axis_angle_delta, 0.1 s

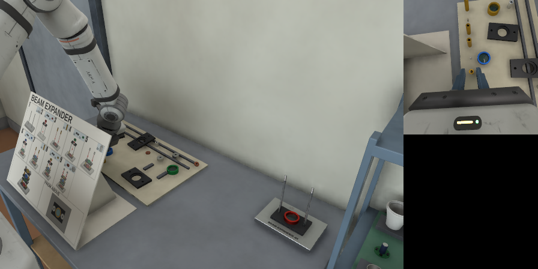R 521 264 69, 0 52 -85, 100 -2 -1, 25. Base. Camera 93 -557 629, 65 57 -51, 66 -75 0

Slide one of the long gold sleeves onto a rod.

position: 0.1 -0.1 -0.2; rotation: 0.54 0.08 -0.84 0.1
base: 0.0 0.0 0.0
